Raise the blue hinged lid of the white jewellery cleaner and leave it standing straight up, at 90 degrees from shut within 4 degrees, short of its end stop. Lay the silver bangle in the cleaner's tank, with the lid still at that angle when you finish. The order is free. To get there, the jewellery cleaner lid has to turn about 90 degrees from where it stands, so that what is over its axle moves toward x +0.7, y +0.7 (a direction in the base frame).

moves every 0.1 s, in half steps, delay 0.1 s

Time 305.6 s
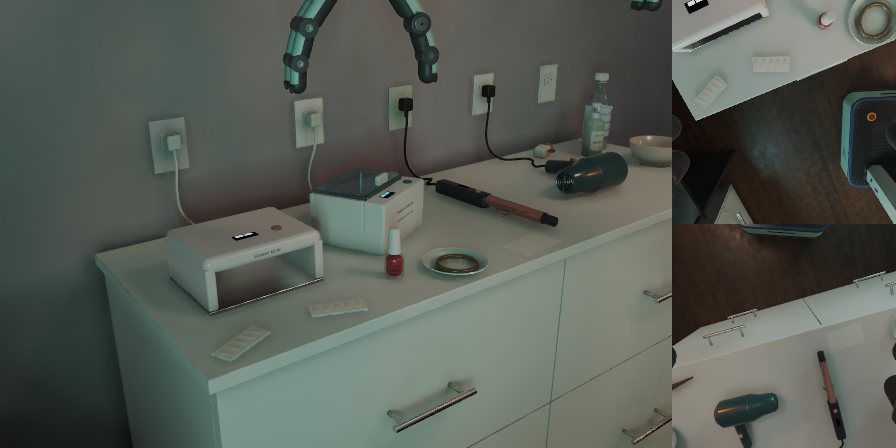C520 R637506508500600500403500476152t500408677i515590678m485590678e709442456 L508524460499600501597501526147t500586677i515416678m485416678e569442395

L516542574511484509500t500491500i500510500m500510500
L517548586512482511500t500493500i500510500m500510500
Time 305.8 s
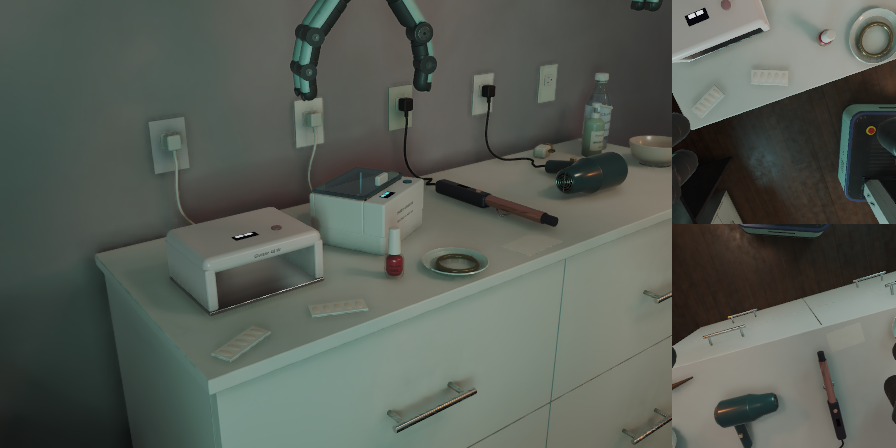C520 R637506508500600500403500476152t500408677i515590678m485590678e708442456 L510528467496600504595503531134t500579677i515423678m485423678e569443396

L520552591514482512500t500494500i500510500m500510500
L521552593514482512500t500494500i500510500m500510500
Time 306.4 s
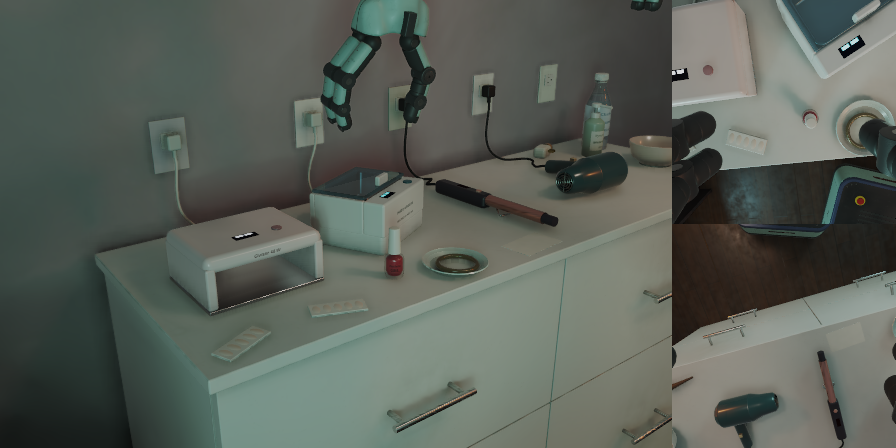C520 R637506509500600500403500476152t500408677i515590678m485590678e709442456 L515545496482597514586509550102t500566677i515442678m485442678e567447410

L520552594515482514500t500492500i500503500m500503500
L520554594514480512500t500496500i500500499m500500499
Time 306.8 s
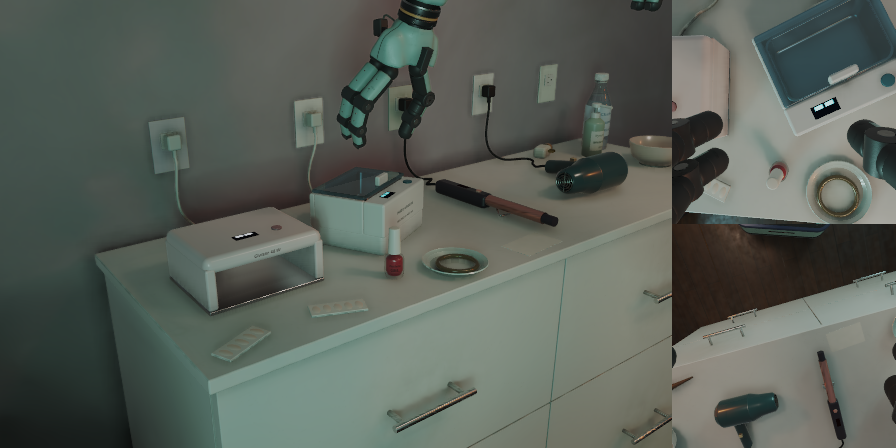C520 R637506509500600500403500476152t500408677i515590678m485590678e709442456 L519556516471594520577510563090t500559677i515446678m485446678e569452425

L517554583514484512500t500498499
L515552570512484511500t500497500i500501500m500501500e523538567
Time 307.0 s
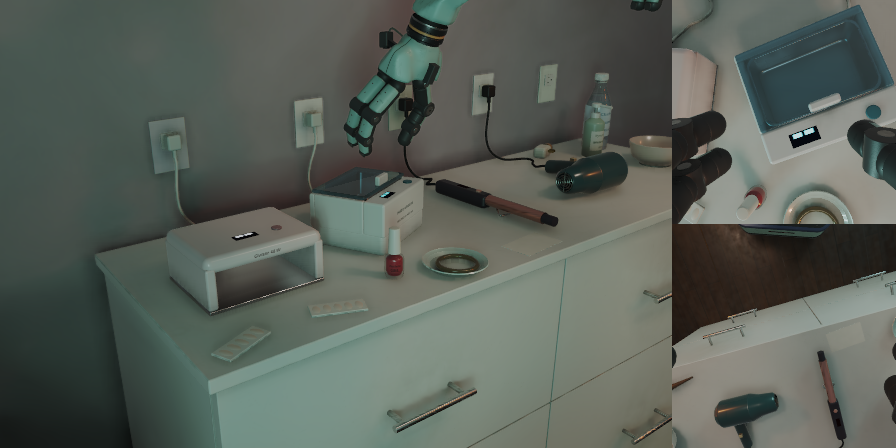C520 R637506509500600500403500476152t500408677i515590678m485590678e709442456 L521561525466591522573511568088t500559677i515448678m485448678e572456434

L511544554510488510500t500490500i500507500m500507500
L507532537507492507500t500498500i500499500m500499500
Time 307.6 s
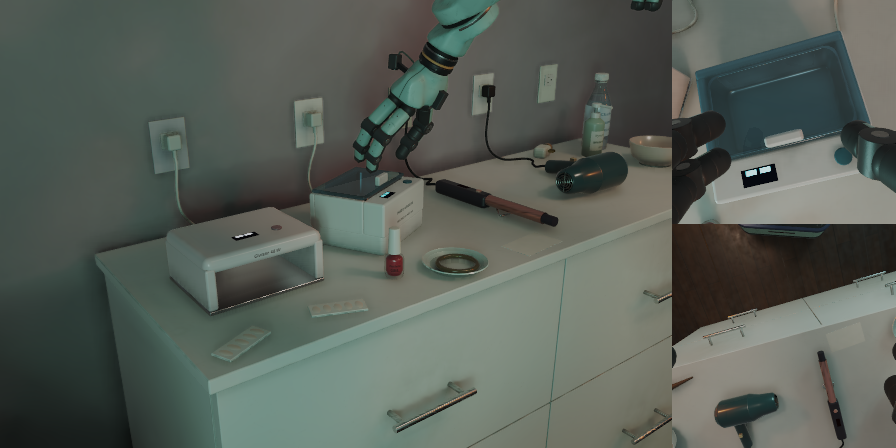C520 R637506509500600500403500476152t500408677i515590678m485590678e709442456 L523570536458588525565510575084t500554677i515448678m485448678e577464447

L499502498t500499500
L496514501500502500500t500496500i500504500m500504500
L490526502498504501500t500493500i500507500m500507500
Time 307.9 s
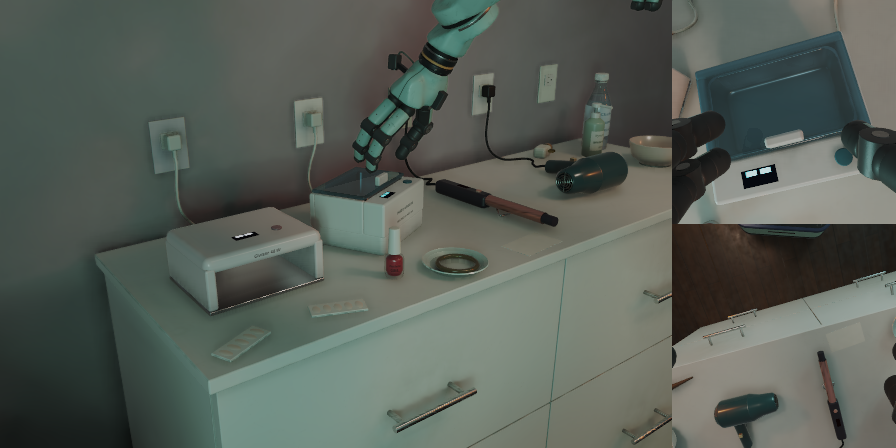C520 R637506509500600500403500476152t500408677i515590678m485590678e709442456 L523570536458588525565510575084t500554677i515447678m485447678e577464447

L490532502498504501500t500490500i500510500m500510500
L491528501498504501500t500489500i500511500m500511500
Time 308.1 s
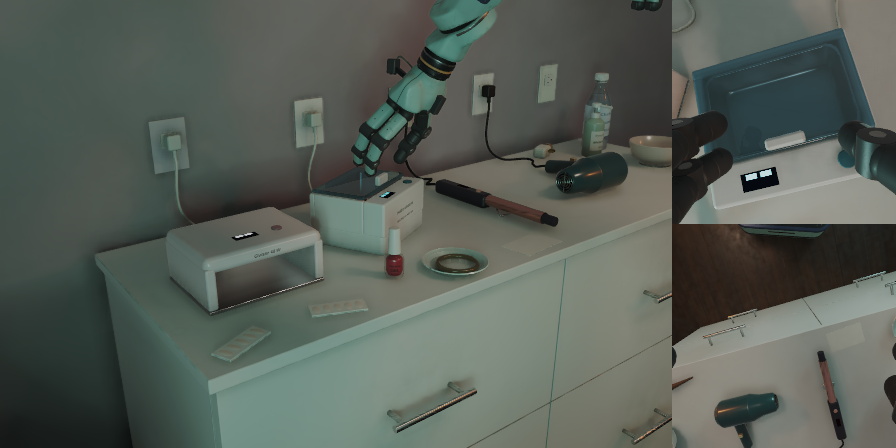C520 R637506509500600500403500476152t500408677i515590678m485590678e709442456 L522573536459588525566510574077t500550677i515451678m485451678e576465448

L496520501498506501500t500489500i500512500m500512500
L498512501497506502500t500489500i500512500m500512500
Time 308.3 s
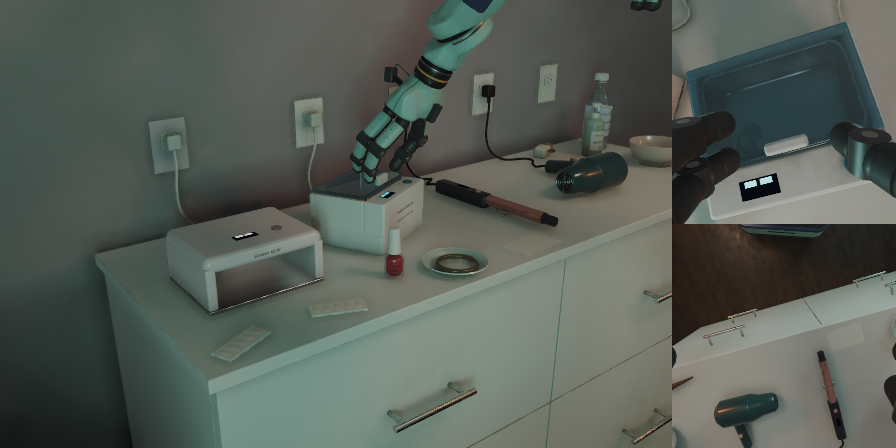C520 R637506509500600500403500476152t500408677i515590678m485590678e709442456 L521576536459588525567511573064t500544677i515457678m485457678e575467449

L500506500498504501500t500489500i500512500m500512500
L502502499498502501500t500489500i500511500m500511500
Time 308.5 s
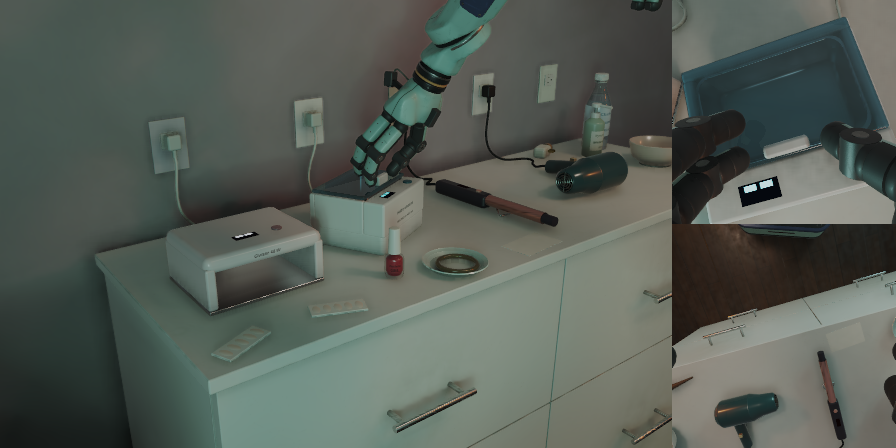C520 R637506509500600500403500476152t500408677i515590678m485590678e709442456 L521577536459588525569512572053t500539677i515462678m485462678e575468450

L499502498t500488500i500511500m500511500
Lt500497499i500502499m500502499
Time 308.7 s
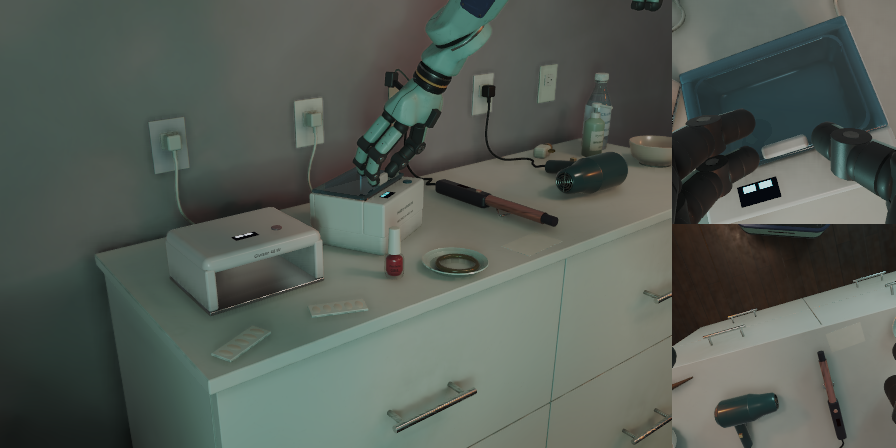C520 R637506509500600500403500477152t500408677i515590678m485590678e709442456 L521578537459588525570513571036t500530677i515471678m485471678e575468450

Lt500497499i500502499m500502499
Lt500494497i500502498m500505497
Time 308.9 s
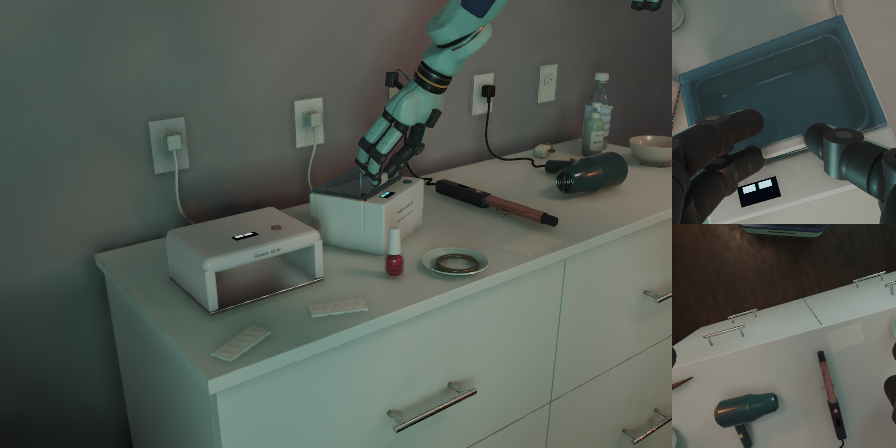C520 R637506509500600500403500476152t500408677i515590678m485590678e709442456 L521578537459588525570513570029t500527677i515476678m485474679e575468450

L499498498t500495498m500505499
L497492500t500494498
L496482501i500501500m500504499
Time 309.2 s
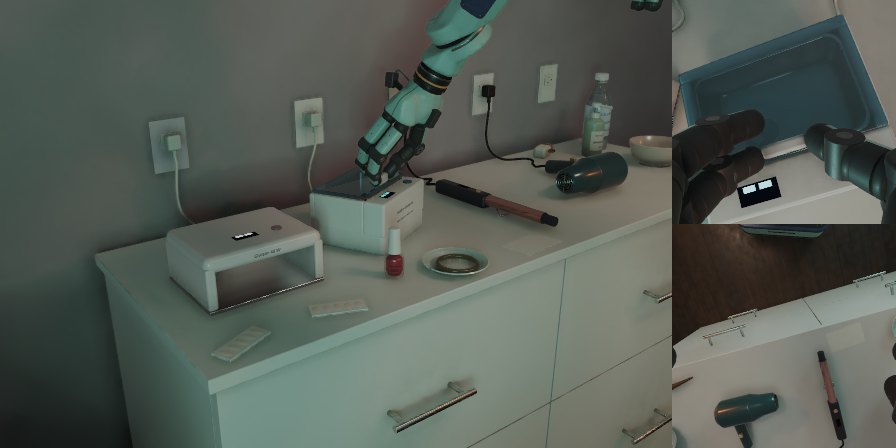C520 R637506509500600500403500476152t500408677i515590678m485590678e709442456 L521578537459588525570513570028t500527676i515477676m485474678e575468450

L492474503t500493498i500502500m500506498
L487466506
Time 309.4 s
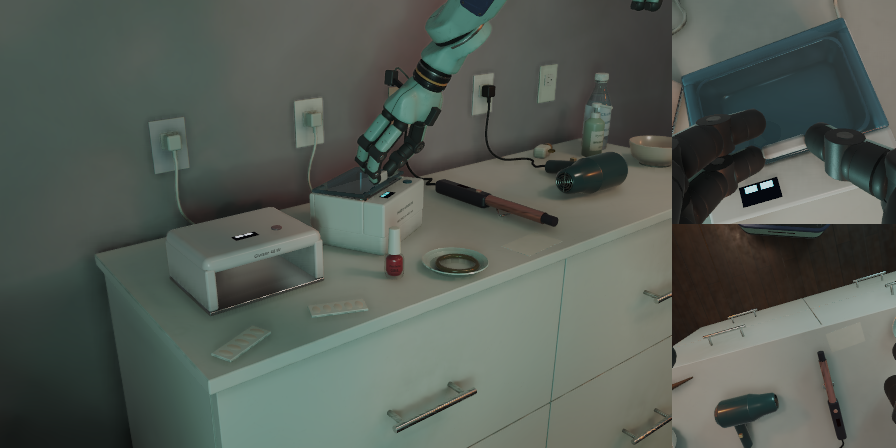C520 R637506509500600500403500476152t500408677i515590678m485590678e709442456 L521577537459588525570513571028t500527676i515478676m485474678e575467449

L481460508499500498500
L475456513i500501500m500505499
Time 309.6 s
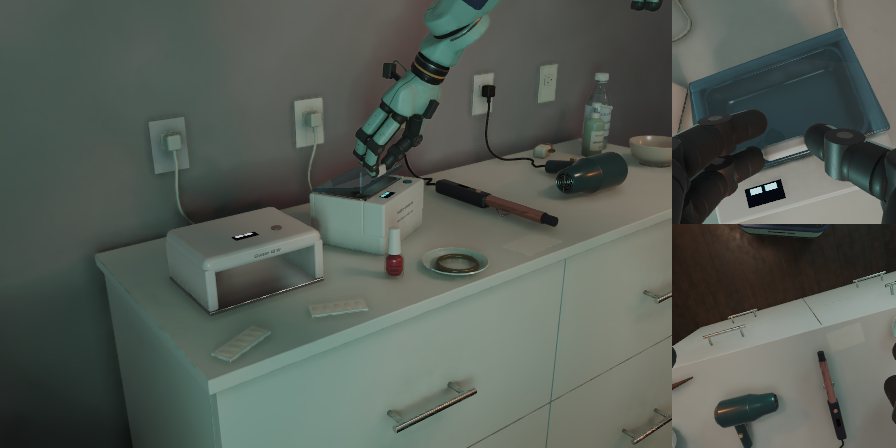C520 R637506509500600500403500476152t500408677i515590678m485590678e709442456 L519573537459588525570513571027t500527676i515479676m485475678e575467448

L470456516
L465460520499500498500
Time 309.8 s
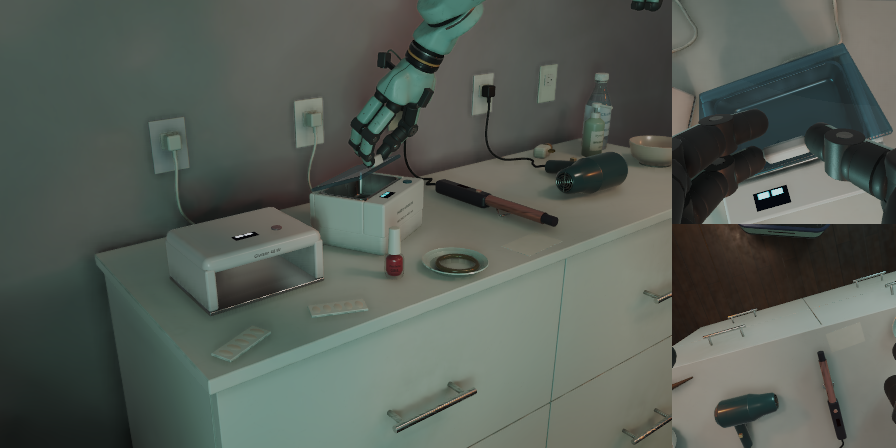C520 R637506509500600500403500476152t500408677i515590678m485590678e709442456 L517569539459588524570513570027t500527676i515480676m485475677e573467448

L462464522
L457470523
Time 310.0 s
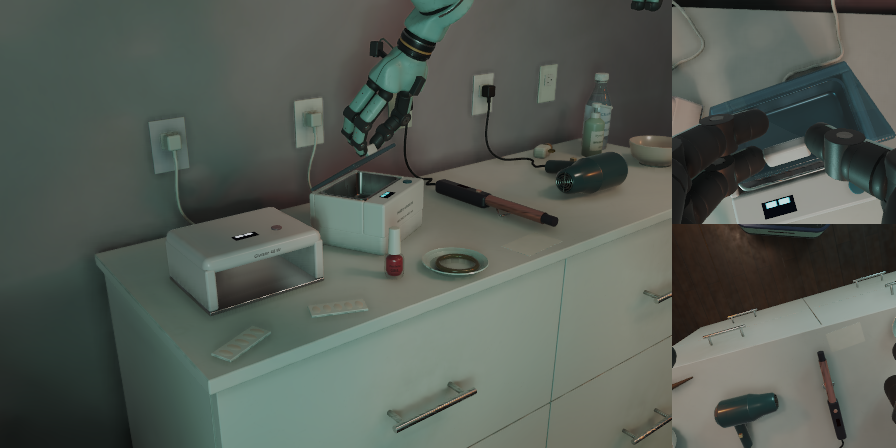C520 R637506509500600500403500476152t500408677i515590678m485590678e709442456 L514564541460588524570513570027t500527676i515480676m485475678e572468448

L454474525500502500500
L451480527
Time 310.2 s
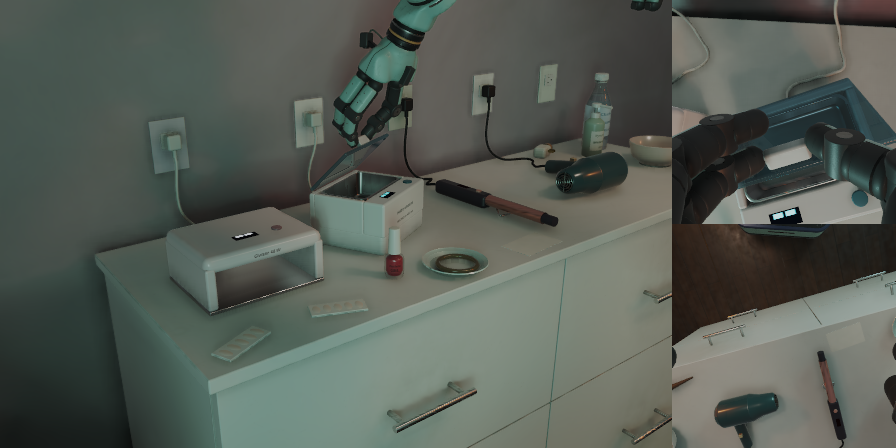C520 R637506509500600500403500476152t500408677i515590678m485590678e709442456 L510561543460589524570513570027t500527676i515480676m485475678e570471449

L449486529499500498500
L452494526
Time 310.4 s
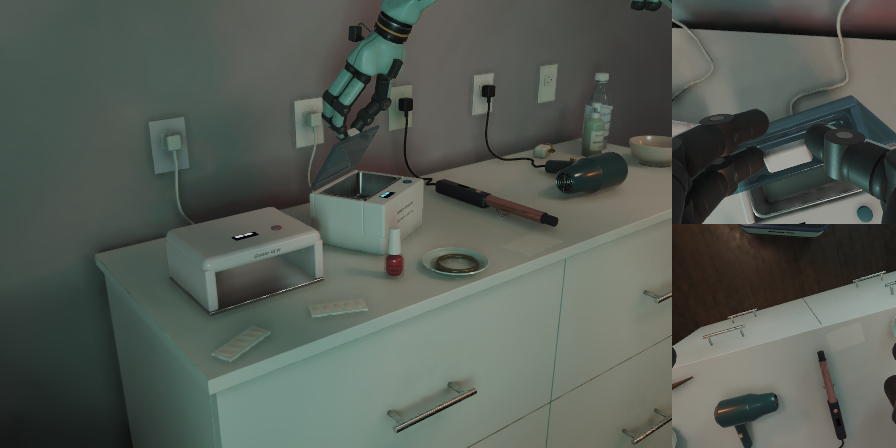C520 R637506509500600500403500476152t500408677i515590678m485590678e709442456 L505558546461589524570512570027t500527676i515480676m485475678e568475451

L457500526
L463502521
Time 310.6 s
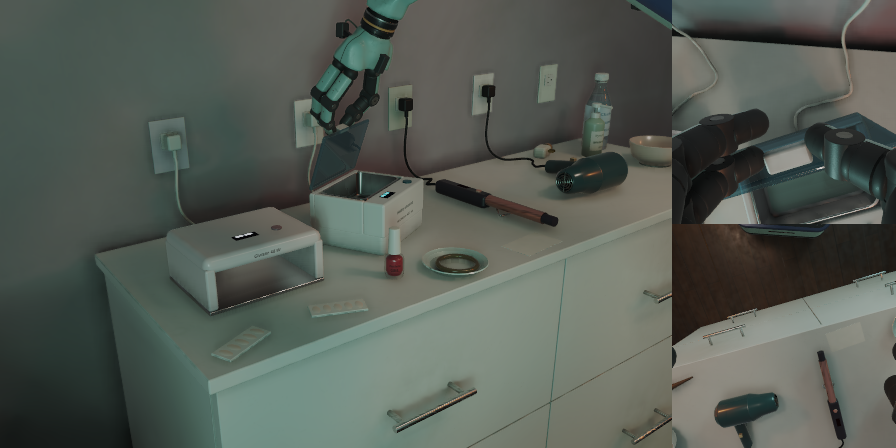C520 R637506509500600500403500476152t500408677i515590678m485590678e709442456 L500557549462589523570512570027t500527676i515480676m485475678e566481454

L470506516
L479506512
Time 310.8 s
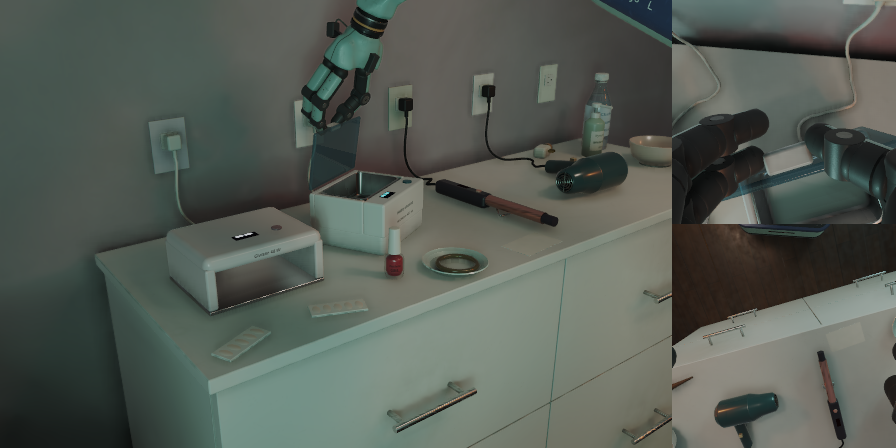C520 R637506509500600500403500476152t500408677i515590678m485590678e709442456 L497557551462590523570512570027t500527676i515480676m485475678e565487457

L486506508500500500500
hold
